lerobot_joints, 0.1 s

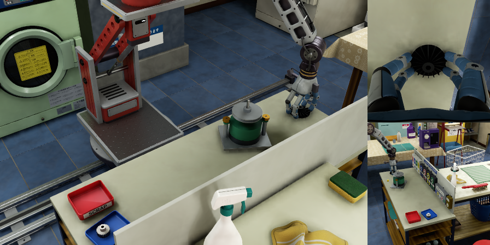R joints -27 83 60 0 37 -62, 789 315 14, 0 0 -100, 1 100 0, 65, tips 19 -41 146, 18 40 146, -18 39 146, -18 -41 146. Torso joints 565. Base. Camera 1536 -772 911, -64 46 -61, 58 81 0
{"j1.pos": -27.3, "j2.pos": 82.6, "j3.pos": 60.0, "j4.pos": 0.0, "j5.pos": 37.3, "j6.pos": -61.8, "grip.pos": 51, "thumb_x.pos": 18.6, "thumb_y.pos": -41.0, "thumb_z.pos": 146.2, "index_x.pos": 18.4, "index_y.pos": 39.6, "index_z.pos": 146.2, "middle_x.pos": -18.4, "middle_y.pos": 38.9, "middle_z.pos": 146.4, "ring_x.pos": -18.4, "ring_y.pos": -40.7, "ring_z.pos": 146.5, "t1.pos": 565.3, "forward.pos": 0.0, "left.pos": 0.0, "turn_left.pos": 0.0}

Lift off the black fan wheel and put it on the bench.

{"j1.pos": -27.3, "j2.pos": 82.4, "j3.pos": 60.1, "j4.pos": 0.2, "j5.pos": 37.3, "j6.pos": -62.1, "grip.pos": 52, "thumb_x.pos": 18.6, "thumb_y.pos": -41.9, "thumb_z.pos": 146.2, "index_x.pos": 18.4, "index_y.pos": 40.6, "index_z.pos": 146.2, "middle_x.pos": -18.4, "middle_y.pos": 39.9, "middle_z.pos": 146.4, "ring_x.pos": -18.4, "ring_y.pos": -41.7, "ring_z.pos": 146.5, "t1.pos": 565.3, "forward.pos": 0.0, "left.pos": 0.0, "turn_left.pos": 0.0}
